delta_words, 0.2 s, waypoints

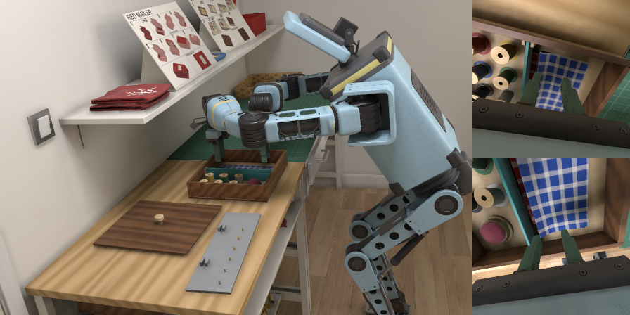R 37 663 1636, -1 100 -1, 30 1 95, 34. L -135 663 1691, 0 100 1, 31 -1 95, 34. Base. Camera 749, -4 37 93, 99 11 0

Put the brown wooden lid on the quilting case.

R right 5 up 10 away 9 tipaway 0 open 2 L right 5 up 10 away 9 open 2 B500500500
